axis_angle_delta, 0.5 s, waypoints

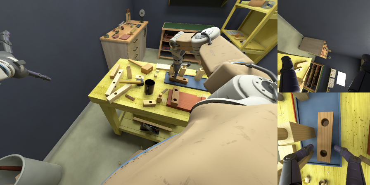R 354 -700 963, -7 -28 -96, -45 87 -22, 57, tips 0 -37 146, 0 36 146. L 678 62 1241, 89 -36 -30, 33 4 94, 126, tips 0 102 126, 0 -98 133. Base. Head -40 48. Camera 79 -54 1452, 51 -43 -75, -64 -77 0

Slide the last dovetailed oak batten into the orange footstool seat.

right position: 0.1 0.0 -2.0; rotation: 0.05 -0.98 0.20 0.2; gripper: 5.7; thumb: 0.0 0.0 0.0; index: 0.0 0.0 0.0
left position: 0.0 0.0 0.0; rotation: -0.99 -0.09 0.11 0.1; thumb: 0.0 0.0 0.0; index: 0.0 -0.4 -0.5
base: 0.0 0.0 0.0
head: 0.1 0.0
